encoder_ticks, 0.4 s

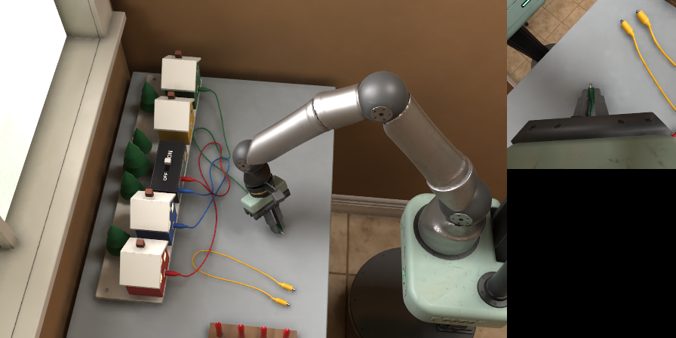R joints 13 34 11 106 15 64 -148, 466 32 16, -34 35 -87, 71 71 0, 11. Torso joints 414. Camera 463 724 1441, 5 -51 -86, -100 -9 0
2200,2437,2169,3252,2216,2773,367,11,414

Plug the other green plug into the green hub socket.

2208,2417,2166,3248,2231,2787,390,0,415
